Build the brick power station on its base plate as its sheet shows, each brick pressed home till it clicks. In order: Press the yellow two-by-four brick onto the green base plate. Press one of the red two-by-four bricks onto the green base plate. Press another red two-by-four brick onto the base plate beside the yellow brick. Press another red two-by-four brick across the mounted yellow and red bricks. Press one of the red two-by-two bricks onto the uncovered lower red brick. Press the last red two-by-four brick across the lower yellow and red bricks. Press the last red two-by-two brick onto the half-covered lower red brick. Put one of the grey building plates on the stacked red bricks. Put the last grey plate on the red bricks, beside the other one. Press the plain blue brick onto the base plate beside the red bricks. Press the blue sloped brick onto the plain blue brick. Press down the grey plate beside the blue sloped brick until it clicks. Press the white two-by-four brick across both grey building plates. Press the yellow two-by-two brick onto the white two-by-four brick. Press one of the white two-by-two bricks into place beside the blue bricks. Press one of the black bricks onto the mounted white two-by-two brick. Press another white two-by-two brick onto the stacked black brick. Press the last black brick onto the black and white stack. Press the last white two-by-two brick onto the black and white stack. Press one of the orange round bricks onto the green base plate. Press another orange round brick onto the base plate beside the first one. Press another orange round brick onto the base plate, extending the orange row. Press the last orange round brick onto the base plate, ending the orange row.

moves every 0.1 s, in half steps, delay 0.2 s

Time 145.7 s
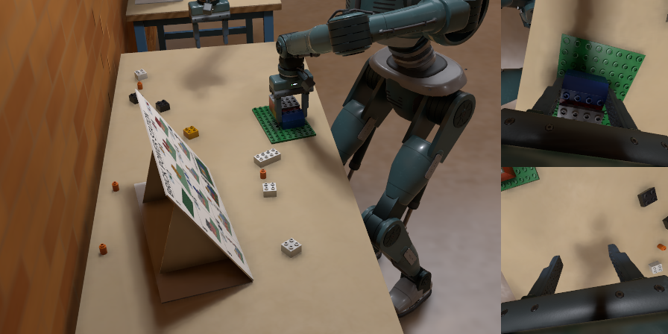C535 R468706694500600500404500474071e498651762 L522738638500600499404500472063e551650579

hold
hold
hold
L500498500500500500510
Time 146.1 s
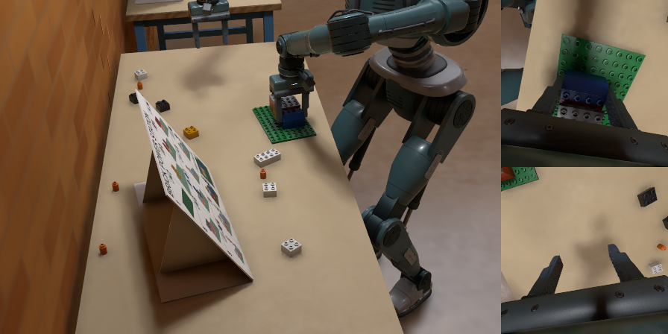C535 R468706694500600500404500474071e498651762 L523738638500600499404500472063e551650579

L500498500500500500508
hold
hold
L500498500
L500486500
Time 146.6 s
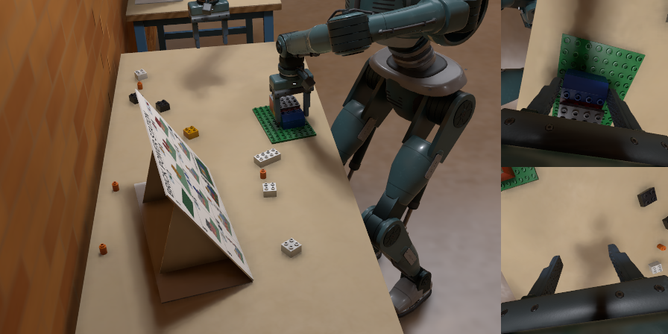C535 R468706694500600500404500474071e498651762 L523737638500600499404500472071e551650579

L500474502
L500468502
L500470500
L500482500
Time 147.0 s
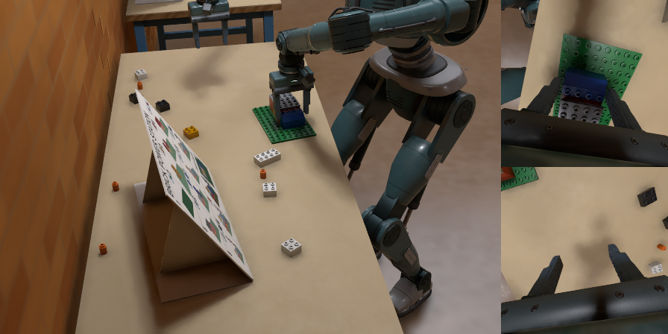C535 R468706694500600500404500474071e498651762 L523734639500600499404500472071e552648578

L500494500
hold
L500500500500500500467
hold
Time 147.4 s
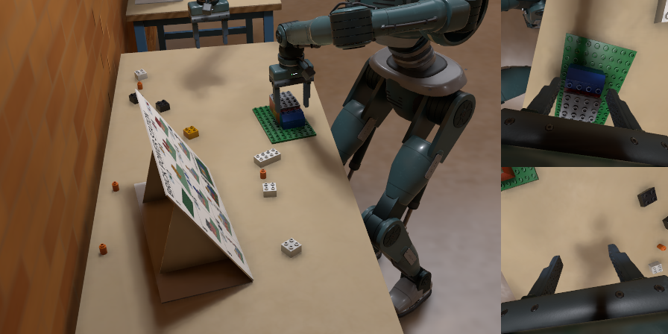C535 R468706694500600500404500474071e498651762 L523730639500600499404500472071e552646578

hold
hold
hold
hold
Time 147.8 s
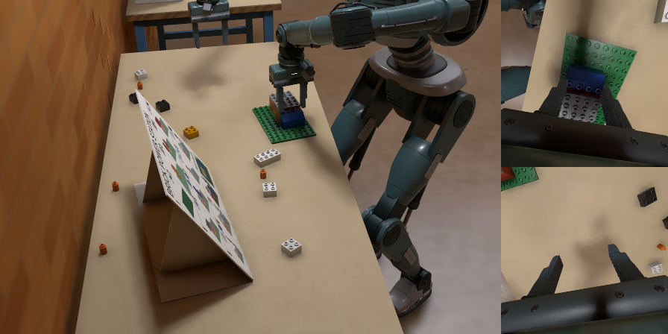C535 R468706694500600500404500474071e498651762 L523730639500600499404500472048e552646578

L500502500
L500506500
L500510500
L500516500
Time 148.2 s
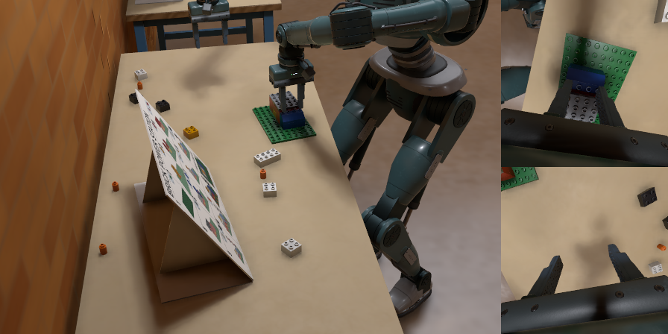C535 R468706694500600500404500474071e498651762 L523730639500600499404500472038e552646578

L500520500
L500520500
L500522500
L500524500
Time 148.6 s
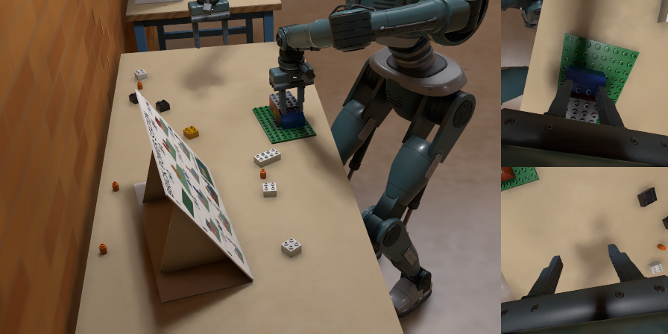C535 R468706694500600500404500474071e498651762 L522732639500600499404500472037e552647578

L500522500
L500510500
L500498500
L500496500
hold
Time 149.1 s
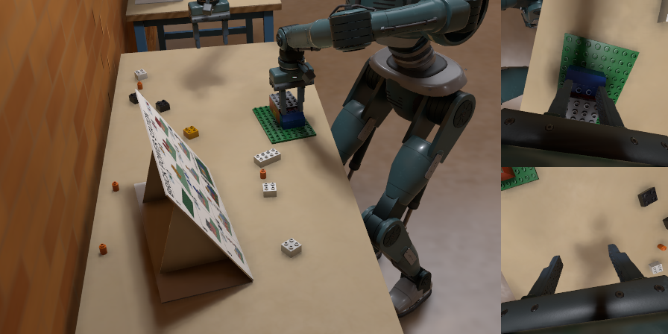C535 R468706694500600500404500474071e498651762 L523732639500600499404500472038e552647578

hold
hold
L500508500
L500516500
L500522500
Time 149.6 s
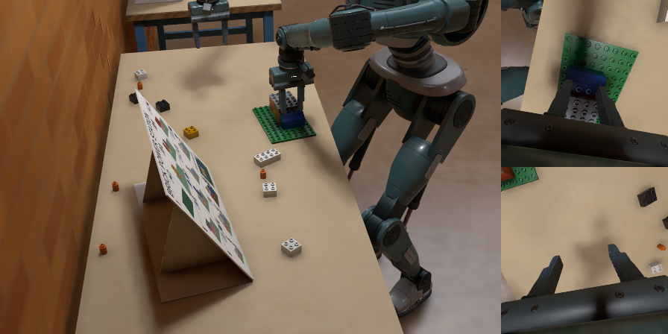C535 R468706694500600500404500474071e498651762 L522732639500600499404500472038e552647578

L502528500
L502530500
L502526500
L502514500
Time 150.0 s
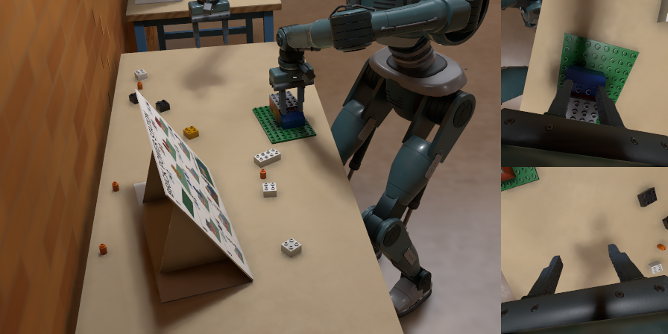C535 R468706694500600500404500474071e498651762 L522733639500600500404500472038e552648578

L502500500e500492502
L502496500
L500496500
hold
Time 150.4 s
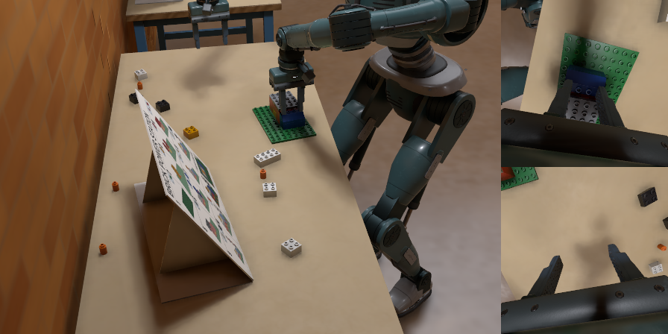C535 R468706694500600500404500474071e498651762 L522732639500600500404500472038e552647578

hold
L500492500
L500488500500500500536
L500490500
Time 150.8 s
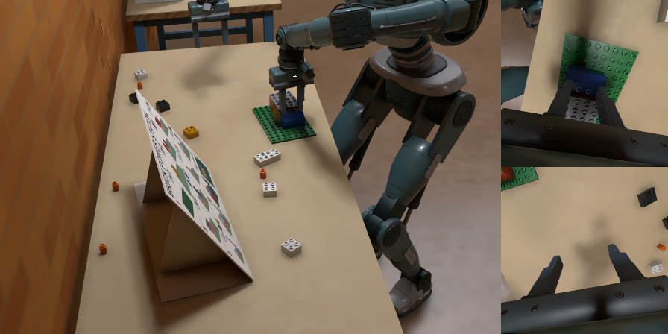C535 R468706694500600500404500474071e498651762 L522732639500600499404500472038e552646578

hold
L500500500
hold
hold
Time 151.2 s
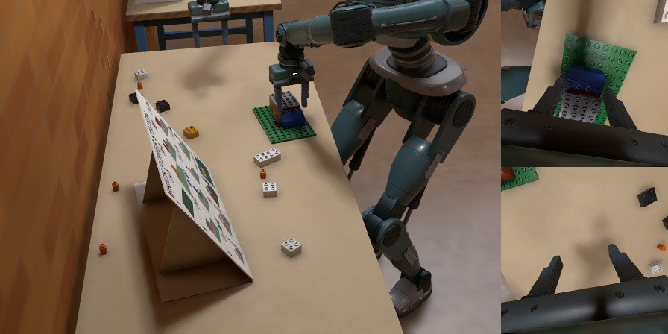C535 R468706694500600500404500474071e498651762 L523730639500600499404500472066e552645578

L500504500
L500520500
L500536500
L500532500
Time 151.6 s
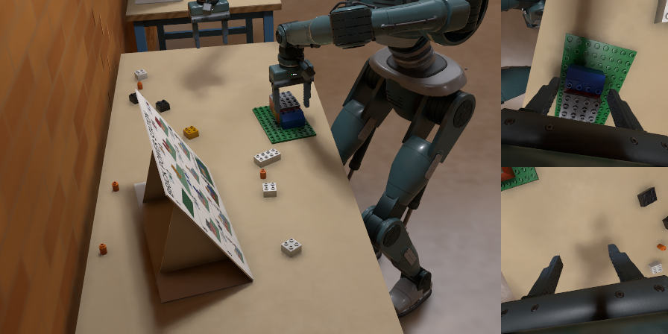C535 R468706694500600500404500474071e498651762 L522731639500600499404500472074e552645578

L500518500
hold
hold
L500500500500500500460
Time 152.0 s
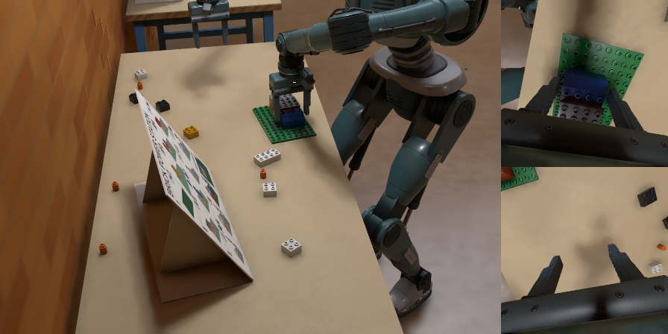C535 R468706694500600500404500474071e498651762 L522736639500600499404500472074e551649579

L500500500500500500460
L500500500500500500460
L500500500500500500460
L500500500500500500490
L500500500500500500490
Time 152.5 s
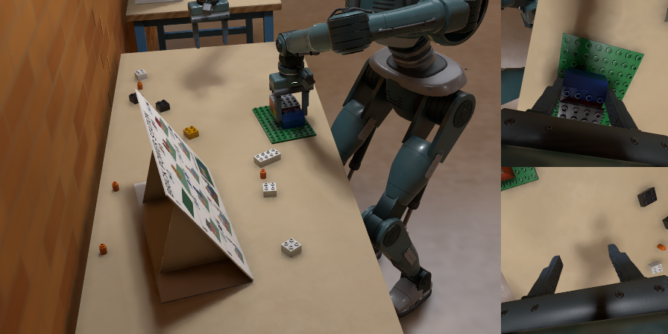C535 R468706694500600500404500474071e498651762 L522736639500600499404500472063e551649579

L500500500500500500490
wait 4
L500498500
L500496500
L500494502
L500494502
L500494500
hold
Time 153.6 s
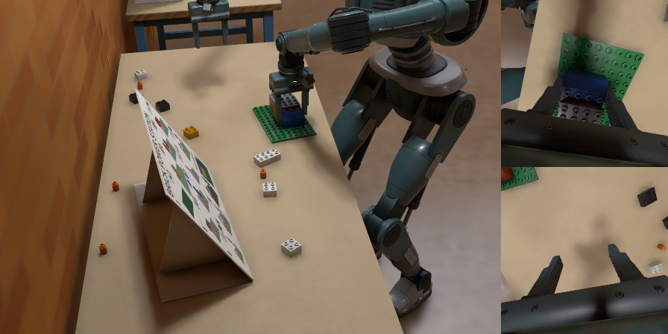C535 R468706694500600500404500474071e498651762 L522736639501600499404500472063e551649579

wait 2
L500496500
L500492498
hold
L500498500
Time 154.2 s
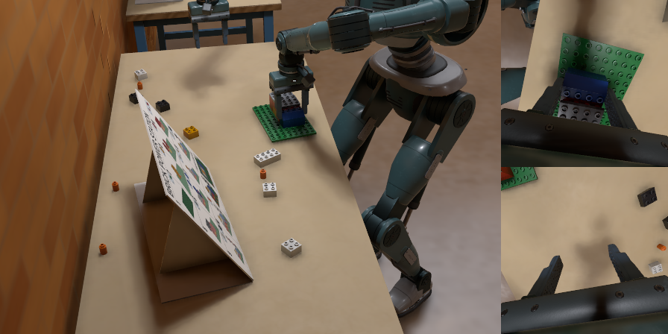C535 R468706694500600500404500474071e498651762 L523735639501600499404500472063e551648579

L500504502
L500508502
L500512500
L500516500
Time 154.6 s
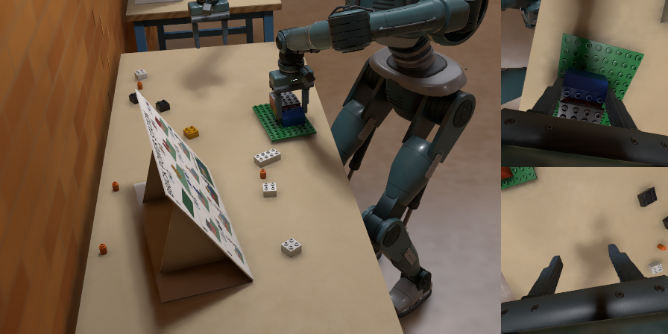C535 R468706694500600500404500474071e498651762 L523734638501600499404500472063e552648578

L500516500
L502518500
L502520500
L502518500
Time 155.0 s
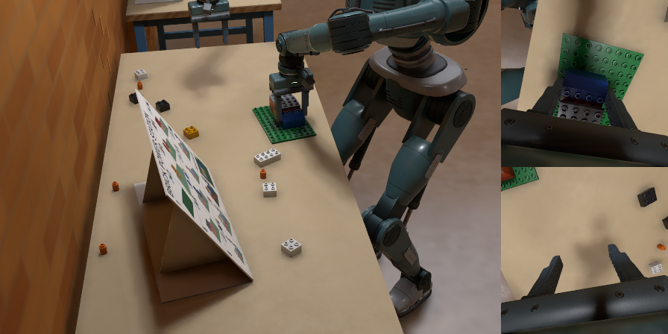C535 R468706694500600500404500474071e498651762 L522736638501600499404500472063e551649579

L502508500
L502500500
L502496500
hold
hold
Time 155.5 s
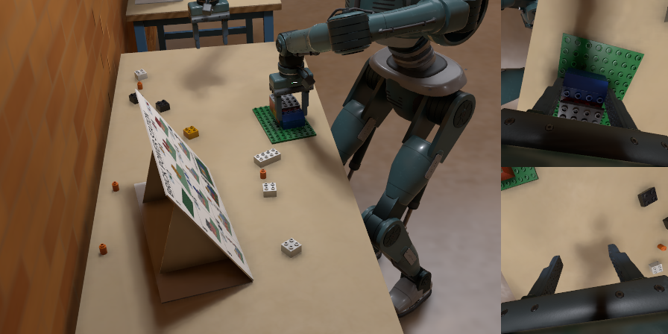C535 R468706694500600500404500474071e498651762 L522736638500600499404500472063e551649579

hold
L498506500
L498514500
L500518502
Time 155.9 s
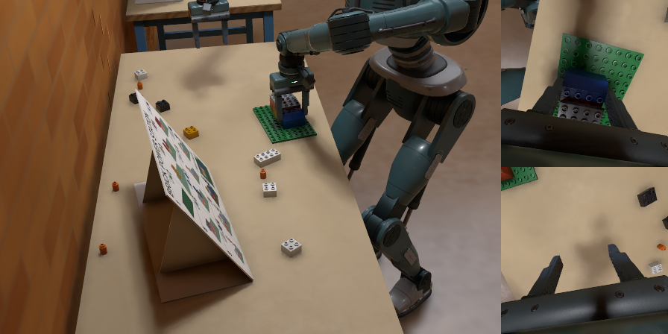C535 R468706694500600500404500474071e498651762 L523736639501600499404500472063e551649579

L500526500
hold
hold
L500512500
L500500500
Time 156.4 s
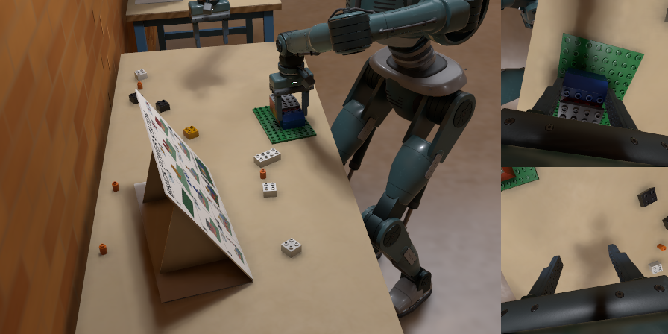C535 R468706694500600500404500474071e498650762 L523736638500600499404500472063e551650579

L500498500
hold
hold
hold
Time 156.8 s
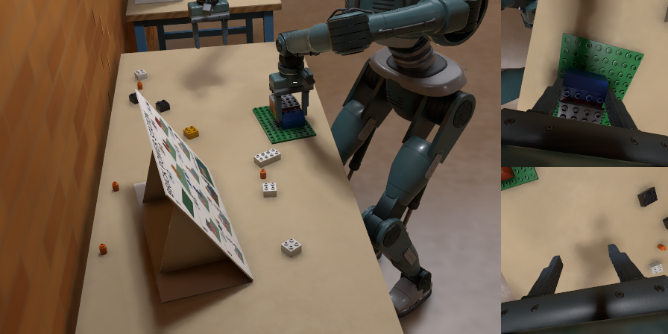C535 R468706694500600500404500474071e498651762 L522736638500600499404500472063e551649578

L500498502500500500510
L500498502500500500509
L500498500
hold
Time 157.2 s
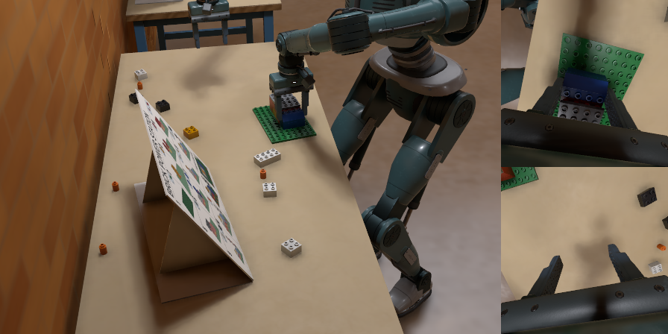C535 R468706694500600500404500474071e498651762 L522736639501600499404500472067e551649579

hold
L500490500
L500480498
L500474498
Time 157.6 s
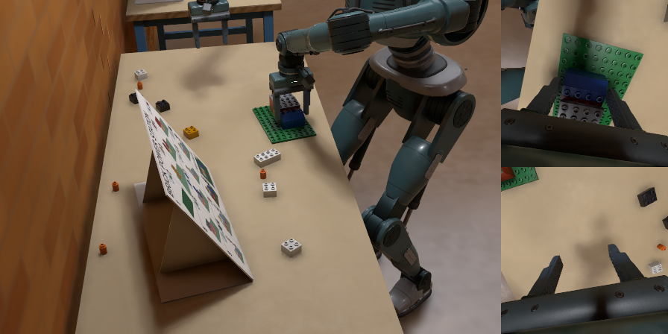C535 R468706694500600500404500474071e498651762 L523736639501600499404500472072e551649579

L500476500
L500484500
hold
hold
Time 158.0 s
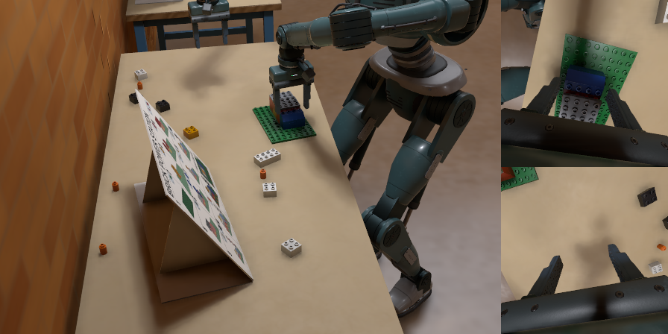C535 R468706694500600500404500474071e498651762 L523731638500600499404500472072e552646578

L500502500500500500467
hold
L500500500
hold
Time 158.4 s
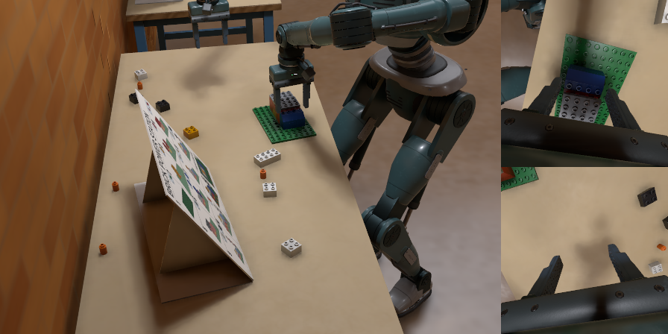C535 R468706694500600500404500474071e498651762 L523730638500600499404500472064e552646577

hold
hold
hold
L500506500
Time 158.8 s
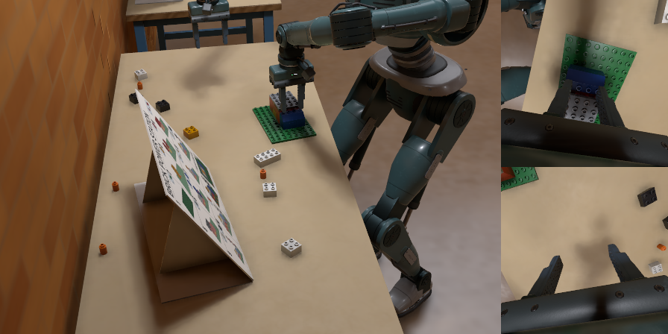C535 R468706694500600500404500474071e498651762 L523730638501600499404500472039e552646577

L500510500
L500516500
L500520500
L500520500
L500524500
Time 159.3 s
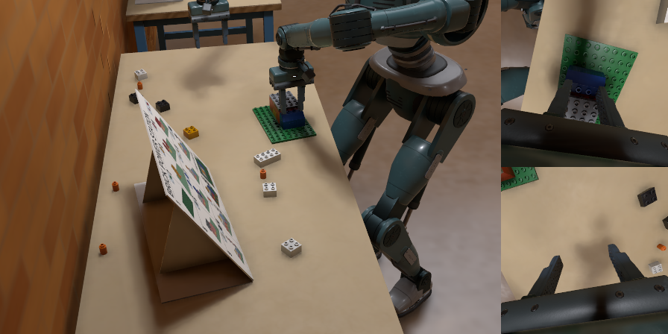C535 R468706694500600500404500474071e498651762 L523732638500600499404500472039e552647578

L500526500
L500524500
L500512500
L500500500
L500498500
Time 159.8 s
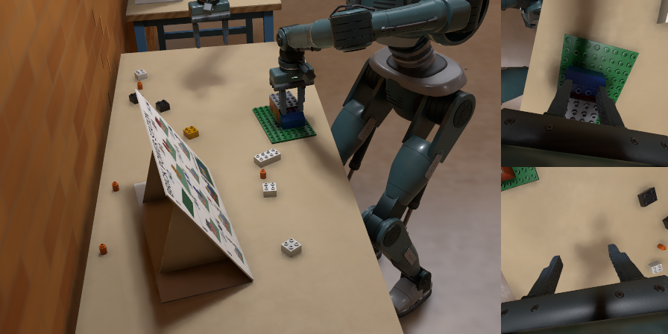C535 R468706694500600500404500474071e498651762 L523732638500600499404500472038e552647578

hold
hold
hold
L500508500e497500505
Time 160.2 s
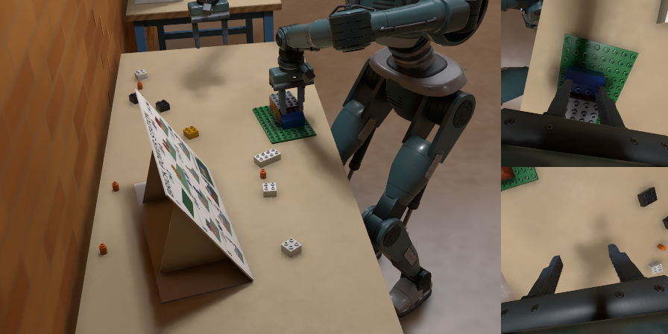C535 R468706694500600500404500474071e498651762 L522732638500600499404500472039e552647578

L502518500e497504505
L502524500
L502530500
L502532500
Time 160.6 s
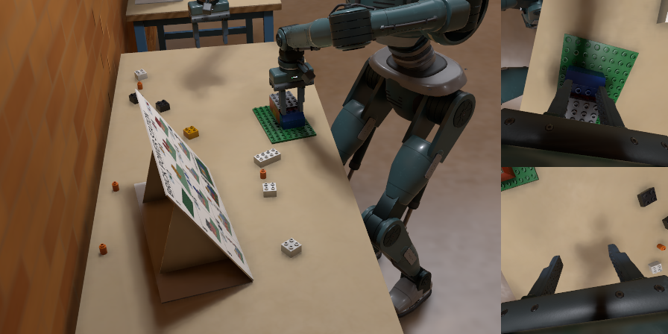C535 R468706694500600500404500474071e498650762 L522732638500600499404500472038e552647578

L502530500
L502516500
L502502500
L502498500
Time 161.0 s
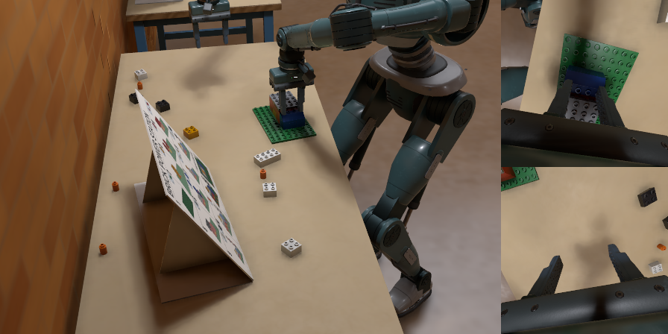C535 R468706694500600500404500474071e498651762 L522732638500600500404500472038e552647578

hold
hold
hold
L500492500
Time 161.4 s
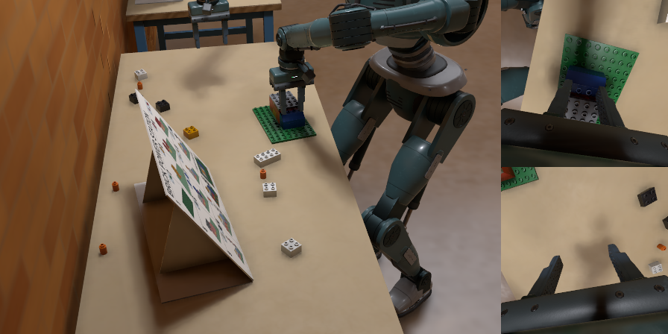C535 R468706694500600500404500474071e498651762 L523732639500600499404500472039e552647578

L500488500500500500536
L498490498
hold
L500500500
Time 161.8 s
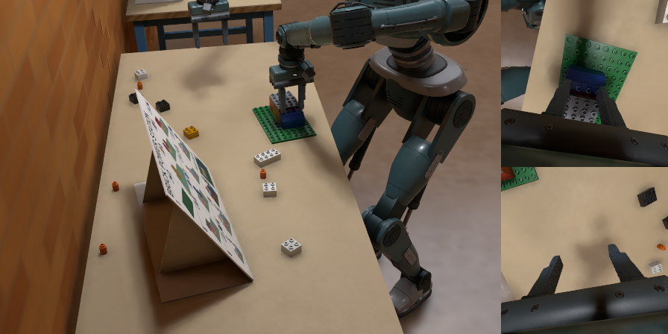C535 R468706694500600500404500474071e498651762 L523731638500600499404500472046e552646578

hold
hold
L500504500
L500520500
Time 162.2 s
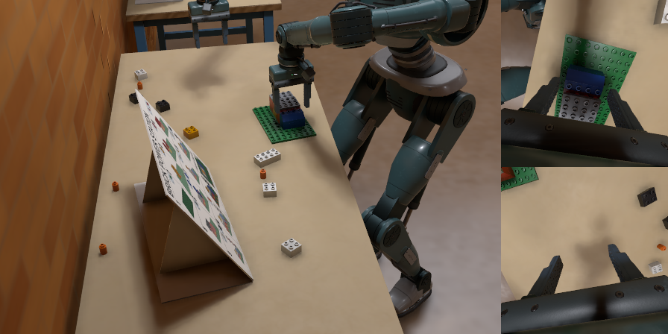C535 R468706694500600500404500474071e498651762 L523730638500600499404500472075e552645578

L500536500
L500532500
L500518502
L500508500
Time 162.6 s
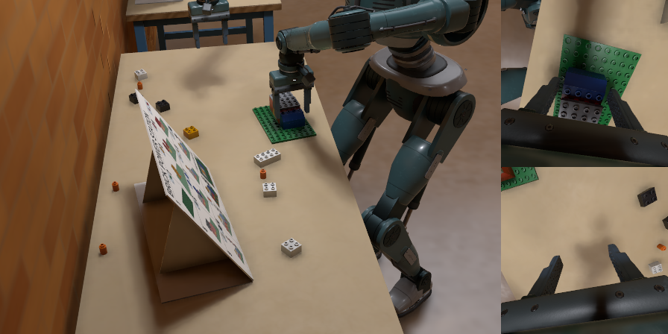C535 R468706694500600500404500474071e498651762 L523734638501600499404500472075e552648578

hold
hold
L502500500500500500460
L500500502500500500460
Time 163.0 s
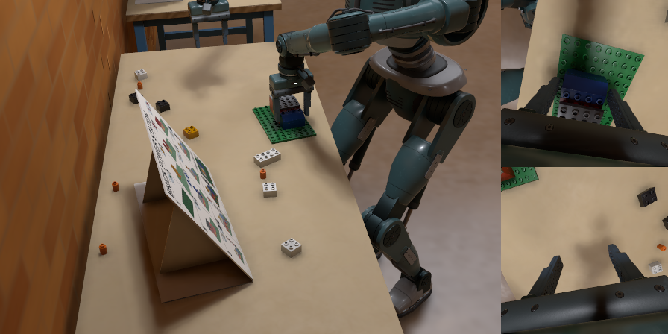C535 R468706694500600500404500474071e498651762 L522737638501600499404500472075e551650579

L500500500500500500460
L500500500500500500460
L500500500500500500490
L500500500500500500490
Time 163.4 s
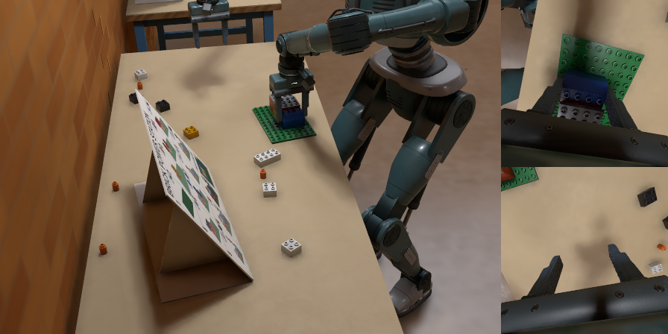C535 R468706694500600500404500474071e498651762 L523737638500600499404500472063e551650579

L500500500500500500490
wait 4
L500498500
L500496500
L500494500
L500492500
hold
hold
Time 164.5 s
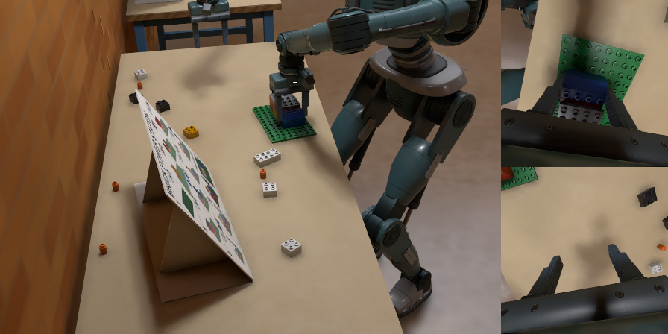C535 R468706694500600500404500474071e498651762 L523736638501600499404500472063e551649579

hold
L500492502
L500488502
L500490502
hold
